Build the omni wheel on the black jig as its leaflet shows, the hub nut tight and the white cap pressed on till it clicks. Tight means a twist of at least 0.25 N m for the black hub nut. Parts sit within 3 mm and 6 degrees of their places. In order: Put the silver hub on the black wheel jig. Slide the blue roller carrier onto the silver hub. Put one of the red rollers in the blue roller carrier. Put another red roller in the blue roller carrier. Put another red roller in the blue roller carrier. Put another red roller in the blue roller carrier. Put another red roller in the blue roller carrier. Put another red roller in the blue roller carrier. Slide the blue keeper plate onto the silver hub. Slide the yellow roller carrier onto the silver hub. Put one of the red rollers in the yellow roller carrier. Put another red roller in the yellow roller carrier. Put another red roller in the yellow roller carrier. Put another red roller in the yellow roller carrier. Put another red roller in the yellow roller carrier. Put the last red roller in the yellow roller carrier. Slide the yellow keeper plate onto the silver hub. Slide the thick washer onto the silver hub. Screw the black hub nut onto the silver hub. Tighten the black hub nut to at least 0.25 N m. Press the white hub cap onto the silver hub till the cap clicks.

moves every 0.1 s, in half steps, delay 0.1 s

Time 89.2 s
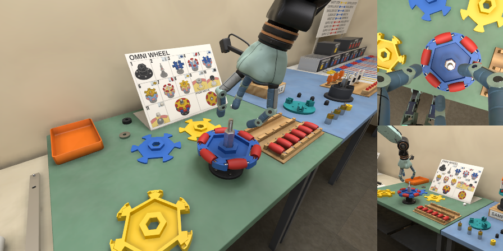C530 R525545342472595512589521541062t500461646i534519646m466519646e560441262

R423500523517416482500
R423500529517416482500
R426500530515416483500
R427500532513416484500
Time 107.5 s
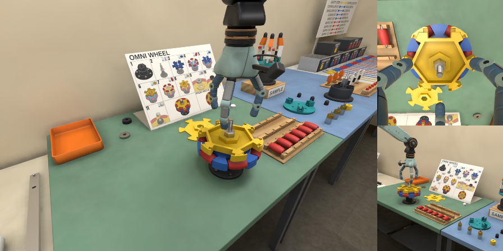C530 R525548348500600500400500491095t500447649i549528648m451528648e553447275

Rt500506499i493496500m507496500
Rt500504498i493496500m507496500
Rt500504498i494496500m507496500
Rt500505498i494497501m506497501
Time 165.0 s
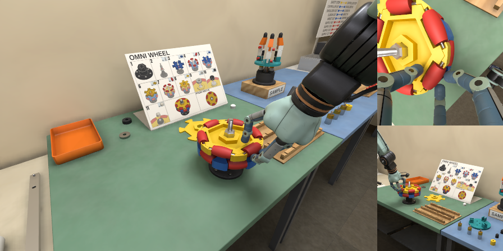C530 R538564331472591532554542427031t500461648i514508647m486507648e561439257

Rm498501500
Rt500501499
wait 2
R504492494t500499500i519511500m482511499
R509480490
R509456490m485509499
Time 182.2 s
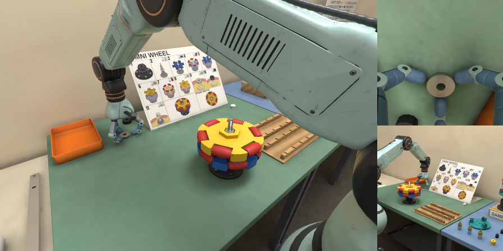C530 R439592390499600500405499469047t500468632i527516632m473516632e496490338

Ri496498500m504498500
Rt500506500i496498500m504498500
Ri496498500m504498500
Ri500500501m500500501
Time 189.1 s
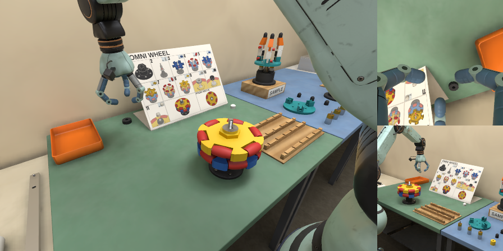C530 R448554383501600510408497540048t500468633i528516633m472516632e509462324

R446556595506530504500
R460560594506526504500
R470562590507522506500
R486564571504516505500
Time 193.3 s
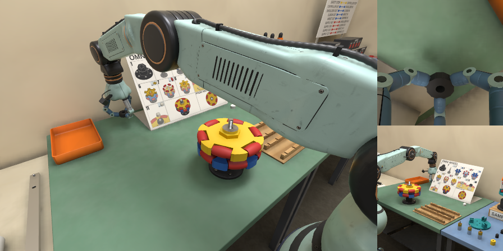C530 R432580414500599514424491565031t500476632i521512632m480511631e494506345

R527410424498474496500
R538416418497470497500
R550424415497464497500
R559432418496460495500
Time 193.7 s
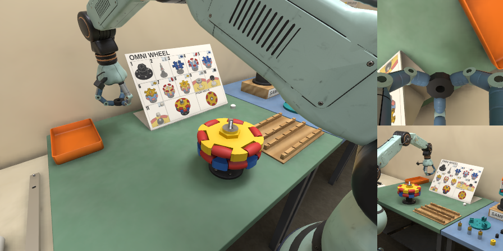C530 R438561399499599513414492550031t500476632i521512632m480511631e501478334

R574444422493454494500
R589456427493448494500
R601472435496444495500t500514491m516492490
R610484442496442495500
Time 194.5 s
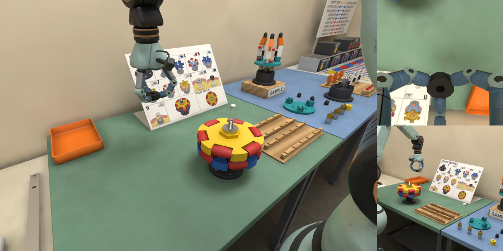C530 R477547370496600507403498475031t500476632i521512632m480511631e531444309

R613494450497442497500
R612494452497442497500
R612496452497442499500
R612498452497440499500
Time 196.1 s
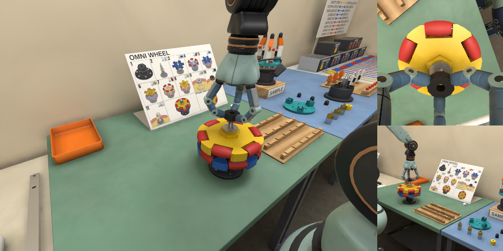C530 R525552348496600499456498410031t500476632i521511632m480510632e550436283

R500514500501500497500
R500518500
R500518500
R500514500
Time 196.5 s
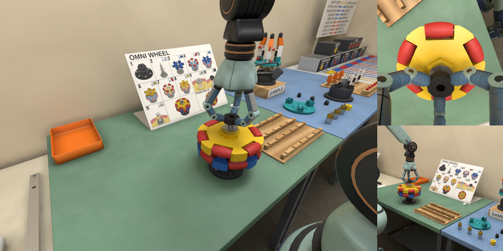C530 R525555348498600501456500410031t500476632i521511632m480510632e549436286

R500510500
R500506500
hold
Rt500510494i484489489m513496493
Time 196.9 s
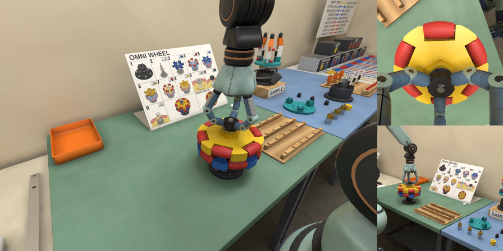C530 R525557348498600501456500410031t500476631i522511632m480511632e549436287

Rt500512493i483488488m515495492
R502502499500508500500t500513492i481487486m517494490
R502502499500546500500
R503502501500590500500
R503502501500608500500i481488486
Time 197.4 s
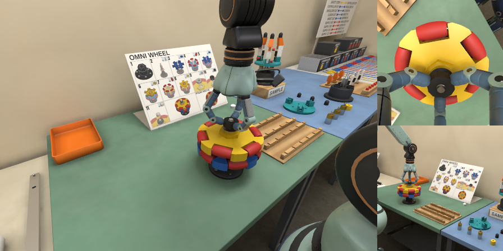C530 R525557349499600502436500423031t500476631i522511632m481511632e549436287

R502502499500612500500
R502502499500616500500
R502502499498616501500
R502502499498614501500
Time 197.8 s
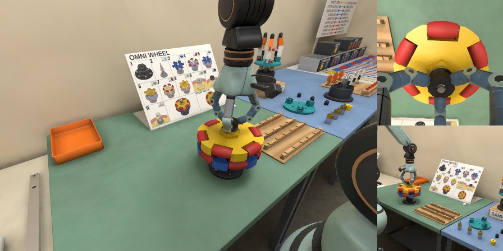C530 R526557349500600502400500496031t500476631i522511632m481511632e549436287

R502502499499614498500
R502502499499614498500
R502502499500614500500m515493491
R500502500500614500500
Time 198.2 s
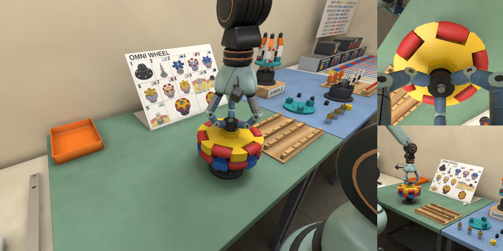C530 R526557349502600501431500572031t500476631i522511632m481511632e548436288

R500502500500616500500
R500502500500614500500
R500502500500614500500i479488485
R500502500500616500500
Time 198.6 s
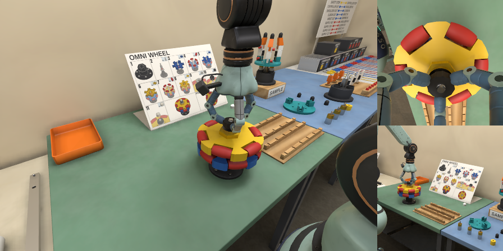C530 R526557348502600500509500600031t500476631i522511632m481511632e548436288

R500502500500614500500
R498502501500614500500
R498502501500612500500
R498502501500614500500
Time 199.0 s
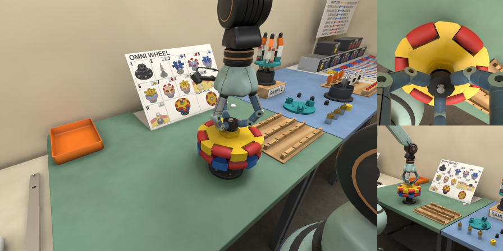C530 R526557348501600499581500559031t500476631i522511632m481511632e548436288

R498502501499614498500
R499502503499616498500
R501502502500614500500
R501502502500614500500
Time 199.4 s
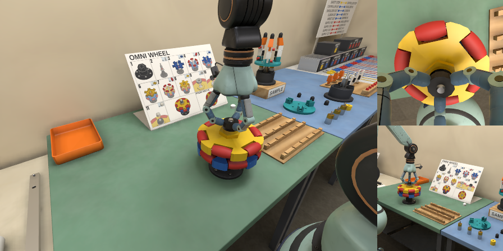C530 R526557348499600498598500478031t500476631i522511632m481511632e548436288

R501502502500610500500
R501502502500588500500
R501502502500560500500
R501502502499532498500
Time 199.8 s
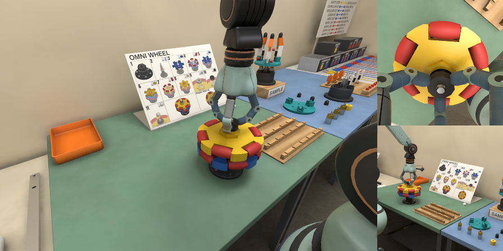C530 R525557348498600499560501420031t500476631i522511632m481511632e548436288

R503502501499512498500
hold
hold
Rt500507496i489494493m508496496
Rt500501500i499500500m501500500
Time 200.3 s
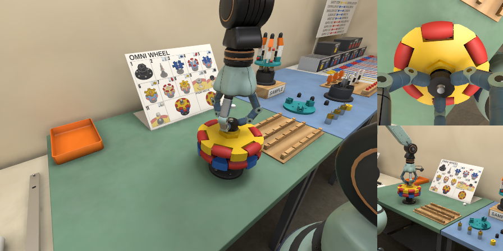C530 R525557348498600499552500415031t500476631i522511632m481511632e548436288

Rt500498500i502501500m498501500
Rt500495500i504502500m497502500
Rm497502500
Ri502501500m498502500
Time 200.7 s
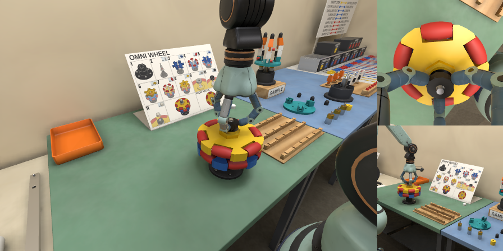C530 R526557348499600499552500414037t500473632i524513632m478512632e548436288

hold
Rm498502500
R500500500501474502500t500500501
R500500500501428502500i500501500
R500500500503396501500
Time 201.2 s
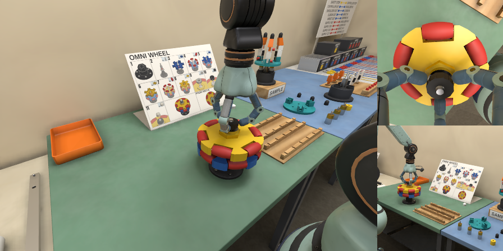C530 R526558348498600499558501418041t500471632i525514632m475514632e548436288

R500500500503386501500
R500500500503384501500
R500500500503386501500
R500500500503384501500
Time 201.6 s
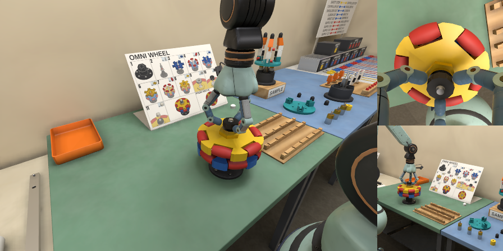C530 R526558348498600500599502486042t500471632i525514632m475514632e548436288

R500500500502384499500
R500500500500384500500
R500500500501384502500
R500500500501382502500
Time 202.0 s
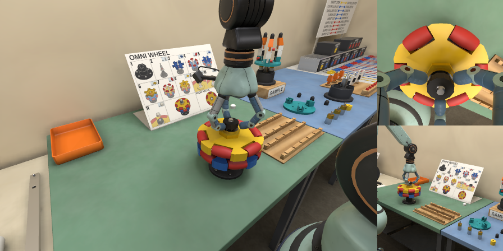C530 R526558348499600499574501567042t500471632i525514632m475514632e548436288

R500500500503384501500
R500500500503384501500
R500500500500384500500
R500500500500384500500
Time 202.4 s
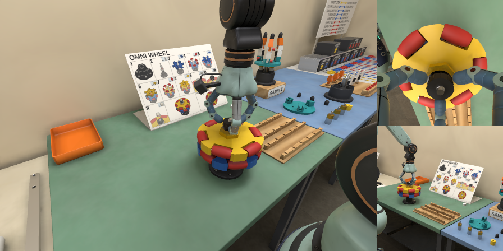C530 R526558348499600500496500600042t500471632i525514632m475514632e548436288

R501500502501384502500
R501500502503386501500
R500500500502386499500
R500500500502382499500
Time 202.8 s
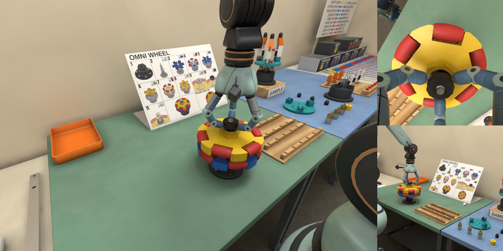C530 R526557348499600500421499562042t500471632i525514632m475514632e548436288

R500500500500384500500
R500500500500384500500
R500500500501384502500
R500500500501384502500
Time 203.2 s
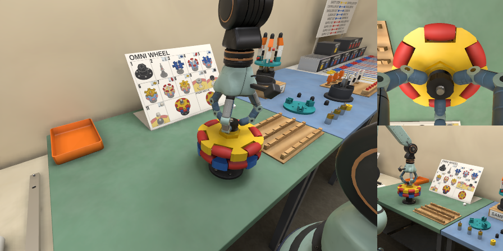C530 R526557348500600500402500479042t500471632i525514632m475514632e548436288

R500500500502384499500
R500500500502386499500
R500500500500382500500
R500500500500396500500
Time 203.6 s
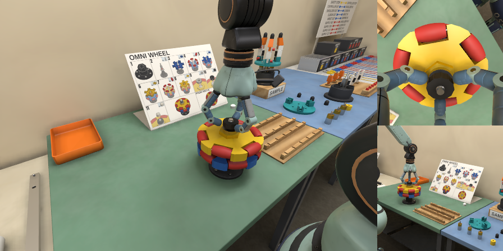C530 R526557348500600500452500412042t500471632i525514632m475514632e548436288

R500500500500422500500
R502500499500452500500
hold
R500500500501496502500
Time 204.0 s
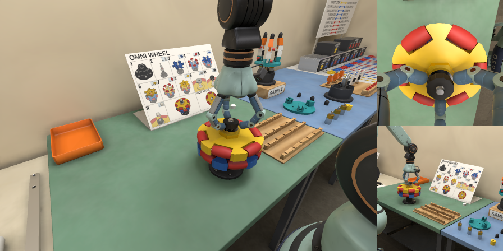C530 R526557348500600500511500401042t500471632i525514632m475514632e548436288

hold
hold
hold
Rt500512500i490494500m510494500
hold
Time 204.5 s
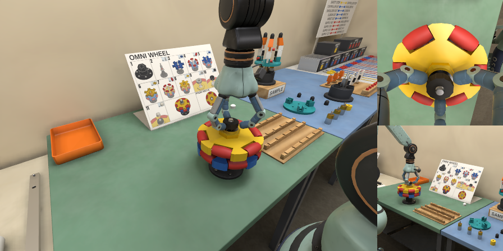C530 R526557348499600500512500401042t500471632i525514632m475514632e548436288

Rt500511500i490494500m510494500
Rt500501497i495497496m505497496
Rt500507493i488493490m512493490
Rt500512489i481489483m519489483
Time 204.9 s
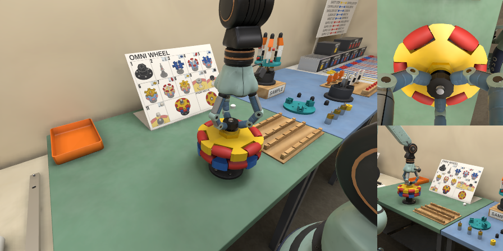C530 R526557348499600500512500401032t500477635i521512634m479512635e548436288

R500500500499526498500t500513491i482490486m518490486
R500500500499572498500
R500498500500602500500
R500498500500612500500
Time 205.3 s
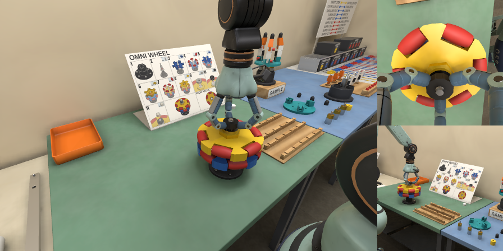C530 R526558348500600500488500401031t500477632i521511632m480512632e548436288

R500500500499614498500
R501498502499614498500
R501498502500616500500
R500500500500616500500
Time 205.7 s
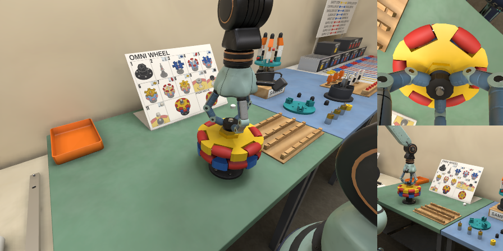C530 R526558348500600500412500453031t500477632i521511632m480512632e548436288

R500500500498614501500
R501498502498614501500
R501498502499614498500
R500500500499616498500
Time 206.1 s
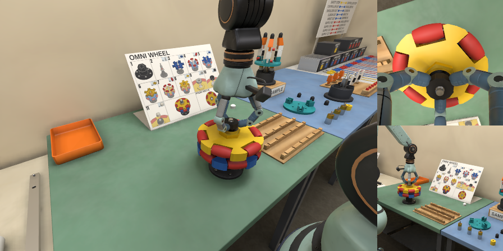C530 R526558348500600500403500525031t500477632i521511632m480512632e548436288

R500500500500614500500i482491487m517489487
R502498499500614500500
R502498499500616500500
R502498499500616500500
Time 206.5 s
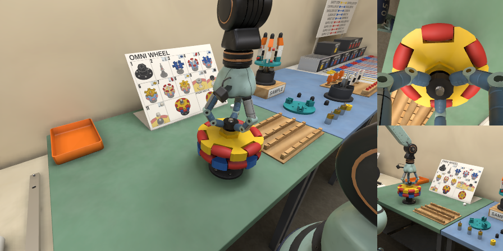C530 R526558348500600500455500589031t500477632i521511632m480512632e548436288

R502498499500614500500
R502498499500616500500
R500498500500614500500
R500498500500614500500
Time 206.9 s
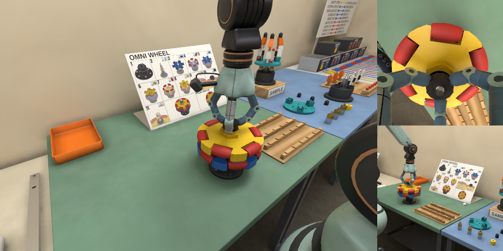C530 R526558348500600500539500592031t500477632i521511632m480512632e548436288

R502498499500616500500i482492487m516488487
R502498499500616500500
R502498499500612500500
R500498500500614500500
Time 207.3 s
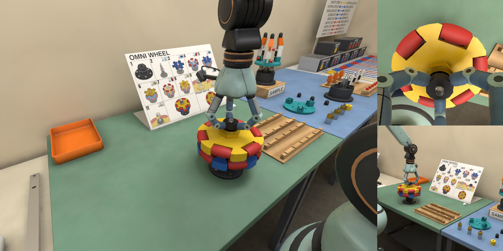C530 R526558348500600500595500531031t500476632i521511632m480512632e548436289

R500498500499614498500
R500498500499616498500
R500498500501600497500
R500498500502574499500
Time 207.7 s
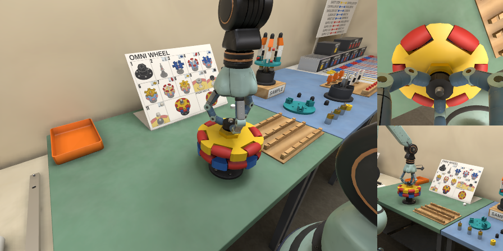C530 R526558348500600499585500448031t500477632i520511632m479512632e548436289

R500498500500546500500
R500498500500520500500
hold
hold
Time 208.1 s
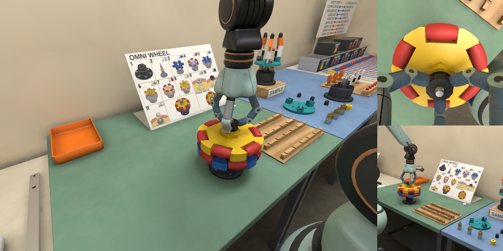C530 R526558348499600500560500420031t500477632i520511632m479511632e548436288

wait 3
R500496500
hold
hold
Rt500507496i491495495m509493494
Rt500500501i499500500m501500500
Rt500498500i502501500m498501500
Rt500496500i503502500m497502500
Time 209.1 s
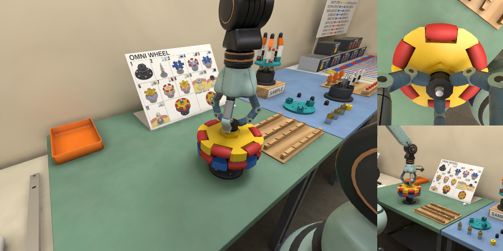C530 R526558348500600500560501420033t500476633i521512633m478512633e548436288

Rt500496499i503502499m497502499
hold
hold
Ri501501500m499501500
R499500498500474500500i501500501
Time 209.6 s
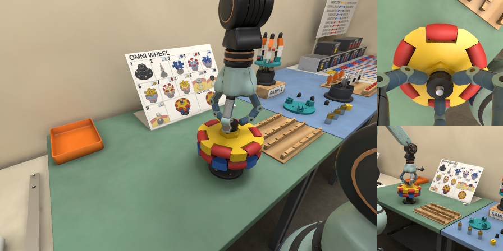C530 R526558348500600500560501420041t500472632i524514632m475514632e548436288

R499500498500430500500
R500500500500398500500t500500501
R500500500500388500500
R500500500500386500500
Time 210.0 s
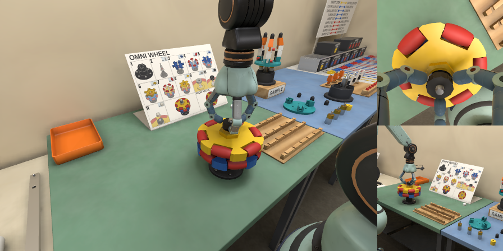C530 R526558348500600500589500454042t500471632i525514633m475514632e548436288

R500500500500386500500
R500500500500388500500
R500500500500388500500
R500500500499386503500
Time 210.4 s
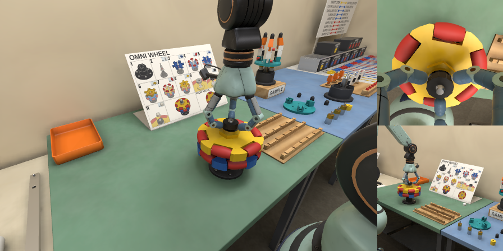C530 R526558348500600500593500537042t500471633i525514633m475514632e548436288

R500500500499386503500
R500500500500386500500
R500500500500388500500
R500500500500384500500
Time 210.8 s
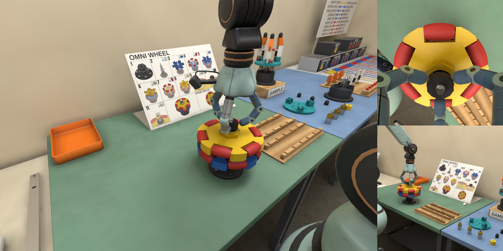C530 R526558348500600500534500594042t500471633i525514633m475514632e548436288

R500500500501384502500
R500500500501386502500
R500500500500388500500
R498500501500386500500
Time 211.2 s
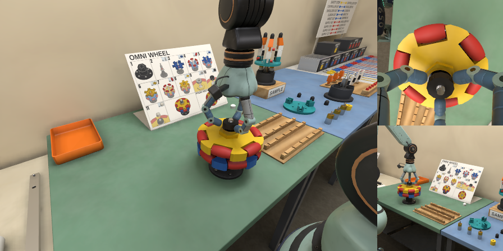C530 R526558348499600500451500587042t500471633i525514633m475514632e548436288

R498500501500386500500
R500500500500386500500
R500500500500388500500
R500500500500384500500
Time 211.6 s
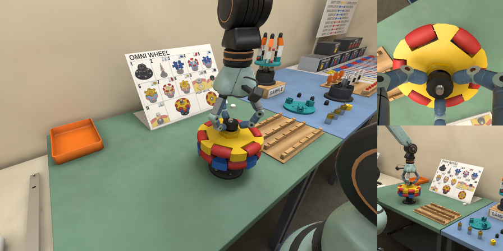C530 R526558348500600500402500521042t500471633i525514633m475514632e548436288

R500500500501386502500
R500500500501386502500
R500500500500388500500
R500500500500384500500
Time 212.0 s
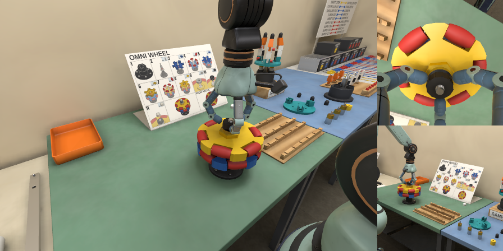C530 R526558348500600500420500440042t500471633i525514633m475514632e548436288

R500500500501386502500
R500500500501400502500
R500500500500428500500
R500500500500454500500
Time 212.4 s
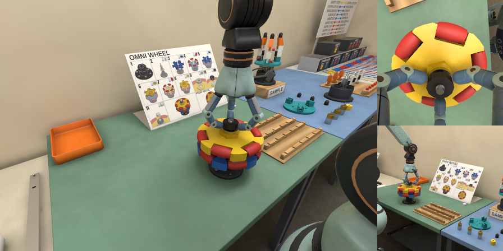C530 R526558348500600500489500401042t500471633i525514633m475514632e548436288

R500500500500480500500
hold
hold
hold
